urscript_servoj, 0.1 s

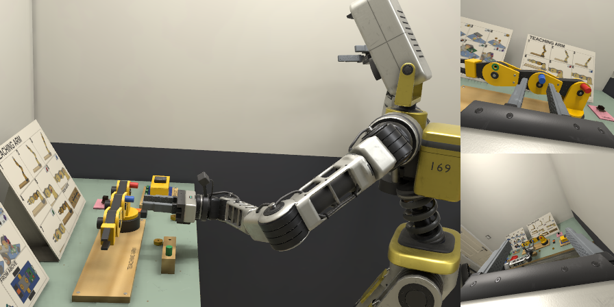R joints 41 63 47 128 -68 89 36, 271 -296 526, 76 64 -7, 59 -74 -31, 110. L joints 43 49 -68 96 -38 -77 -77, 586 354 136, 86 51 5, 51 -86 0, 40. Torso joints 391. Base. Camera -104 1375 582, 41 -88 -24, -90 -43 7
servoj([0.7231, 1.0925, 0.8220, 2.2389, -1.1793, 1.5503, 0.6249]) # right
rq_move(0) # right
servoj([0.7431, 0.8474, -1.1881, 1.6808, -0.6549, -1.3407, -1.3430]) # left
rq_move(163) # left
set_torso([0.391])
set_base([0.000, 0.000, 0.0000])

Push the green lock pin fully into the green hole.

servoj([0.7238, 1.0940, 0.8211, 2.2383, -1.1791, 1.5497, 0.6253]) # right
servoj([0.7498, 0.9707, -1.1378, 1.8907, -0.3217, -1.3700, -1.4896]) # left
set_base([0.000, 0.000, -0.0002])
